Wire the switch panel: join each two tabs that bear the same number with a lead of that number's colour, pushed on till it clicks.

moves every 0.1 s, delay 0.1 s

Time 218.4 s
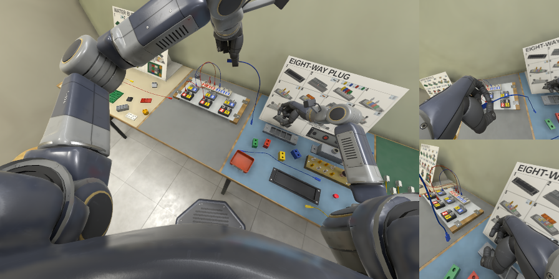C560 R577633354450587505510500600013t517527607i517567608m506543575r490540566l479539560e605608250 L519569360517598498491500400000t518463606i520448607m506455562r490457556l478458551e435550326

hold
hold
hold
hold
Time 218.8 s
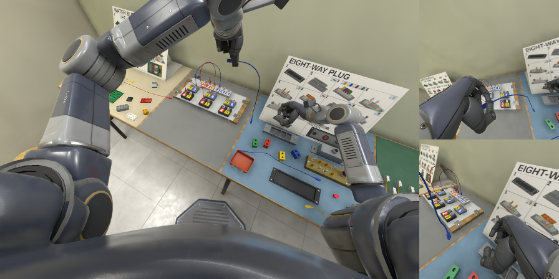C560 R577633354450587505510500600013t517527607i517567608m506543575r490540566l479539560e605608250 L519569360517598498491500400000t518463606i520448607m506455562r490457556l478458551e435550326

hold
hold
hold
hold
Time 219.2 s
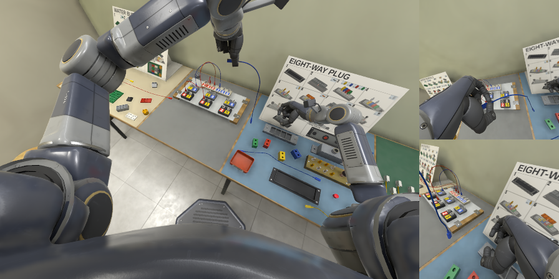C560 R577633354450587505510500600013t517527607i517567608m506543575r490540566l479539560e605608250 L519569360517598498491500400000t518463606i520448607m506455562r490457556l478458551e435550326

hold
hold
hold
R491501500498498500500
R482504502496496499500
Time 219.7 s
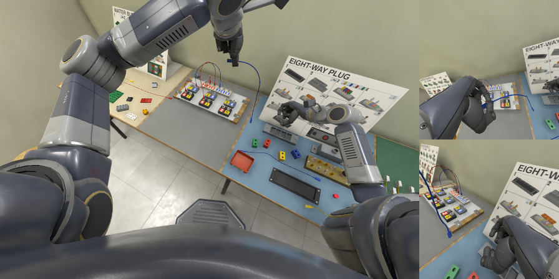C560 R577633354450587504509500600013t517527607i517567608m506543575r490540566l479539560e605607250 L519569360517598498491500400000t518463606i520448607m506455562r490457556l478458551e435550326

R469509505494493499500e501491522
R459512506492491498500
R456511505493492498500
R457509503494494499500
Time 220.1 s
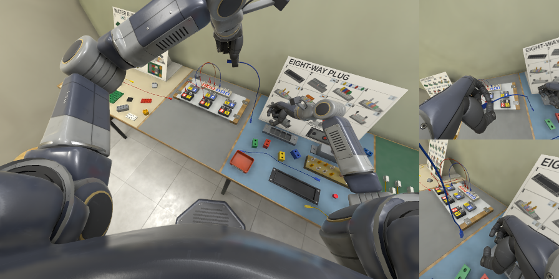C560 R562639356452587490498511599013t517527607i517567608m506543575r490540566l479539560e605605261 L519570360517598498491500400000t518463606i520448607m506455562r490457556l478458551e435551326

R464504500
R472501498499499499500e496499511
R482500497
R490499498
